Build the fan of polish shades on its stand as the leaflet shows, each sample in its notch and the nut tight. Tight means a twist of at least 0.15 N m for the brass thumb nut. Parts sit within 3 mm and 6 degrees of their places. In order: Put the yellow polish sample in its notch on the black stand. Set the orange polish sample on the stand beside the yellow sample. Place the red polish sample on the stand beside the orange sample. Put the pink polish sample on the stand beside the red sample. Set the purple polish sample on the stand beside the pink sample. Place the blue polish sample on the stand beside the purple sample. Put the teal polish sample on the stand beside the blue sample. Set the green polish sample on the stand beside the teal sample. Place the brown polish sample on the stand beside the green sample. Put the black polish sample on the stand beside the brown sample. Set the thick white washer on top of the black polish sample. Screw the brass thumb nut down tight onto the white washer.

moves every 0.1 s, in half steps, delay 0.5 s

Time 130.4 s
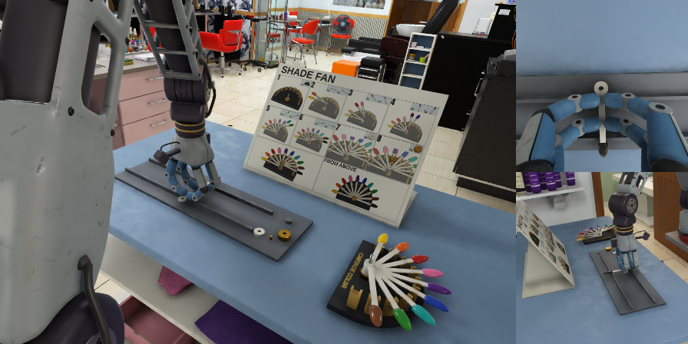C528 R474597410500600500417500556004t518490630i518510630m482510630r482490630e468468342

R578488440498586501500t500509494i500486491m500485491r500516490
R582496437500592500500m500484490
R583498434500594500500t500510493i500484490m500484489r500517489
R584498435499594498500
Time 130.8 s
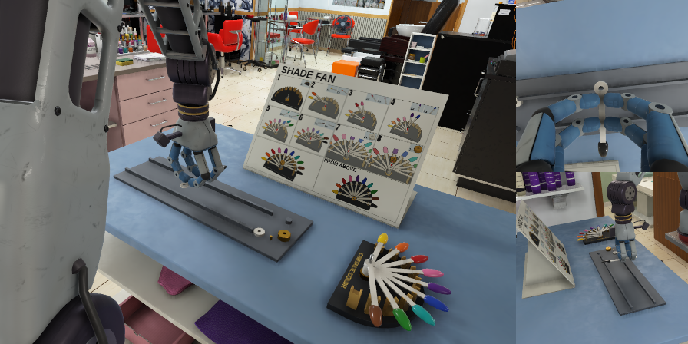C528 R479587406500600500430500571004t518490630i518510630m482510630r482490630e470464334

R582498437499594498500t500511492i500483488m500482488r500519487
R582498437499594498500
R584498435499594498500t500512492i500482487m500481487r500520486
R584498435499594498500
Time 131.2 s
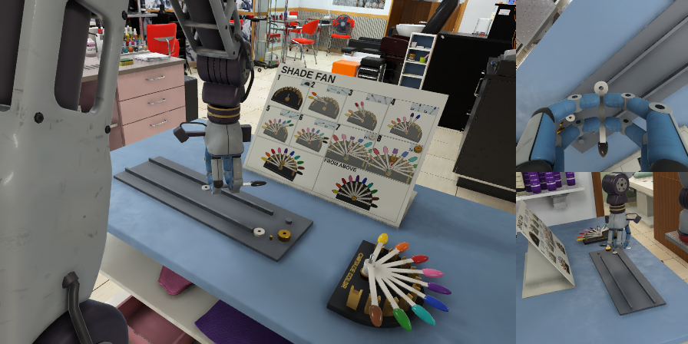C528 R496585393499600501488499599003t518490630i518510630m482510630r482490630e475460325

R582498437499594498500t500513491i500480486m500480486r500521485
R584496438499594498500
R584496438499594498500
R582496437500594500500
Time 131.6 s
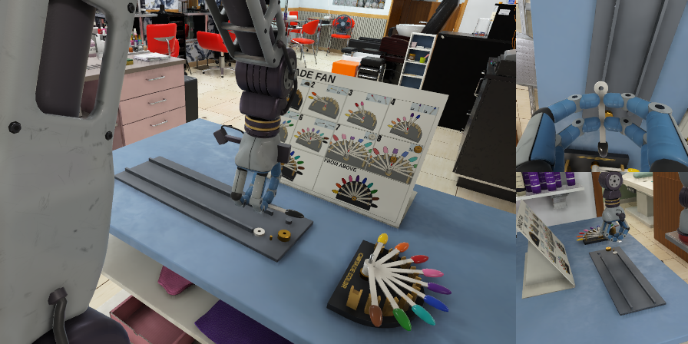C528 R514585380500600500553500585003t518490630i518510630m482510630r482490630e481458318

R581498438500592500500
R576500442499584498500
R567500449499576498500
R555504457499562498500
